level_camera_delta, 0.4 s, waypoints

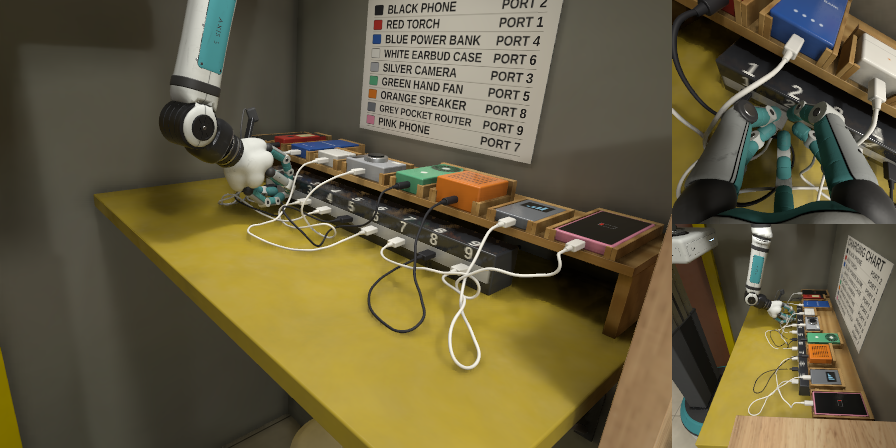R -99 252 910, 51 56 66, 44 49 -76, 22, tips 0 -19 147, 18 -6 147, 11 15 147, -11 15 147, -18 -6 147. Base. Camera 300, 2 34 94, 100 -5 0

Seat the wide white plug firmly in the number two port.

R501503503495501501511t500495500i504498500m503503500r496506500l492497500 B500500500
